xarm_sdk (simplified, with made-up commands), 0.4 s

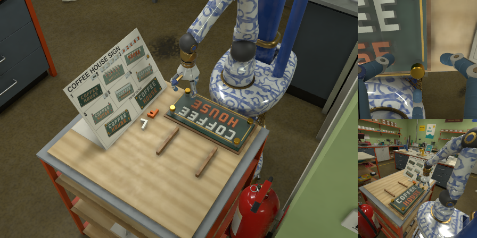R 296 -130 67, 1 2 -100, -57 -82 -2, 84, tips 0 -50 146, 44 25 146, -43 25 146. Base. Camera 1220 398 1209, -53 -33 -79, -54 84 1
arm.set_servo_cartesian([296.2, -130.1, 66.6, -178.7, 0.2, -34.6])
arm.set_gripper_position(503)
arm.move_thumb(0.0, -50.1, 146.2)
arm.move_index(43.6, 24.7, 146.1)
arm.move_middle(-43.2, 25.1, 146.4)
base.move(0.0, 0.0, 0.0)

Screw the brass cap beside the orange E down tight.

arm.set_servo_cartesian([296.1, -130.0, 69.1, -178.8, 0.3, -34.5])
arm.set_gripper_position(506)
arm.move_thumb(0.0, -50.3, 146.2)
arm.move_index(43.9, 24.9, 146.1)
arm.move_middle(-43.6, 25.2, 146.4)
base.move(0.0, 0.2, 0.0)
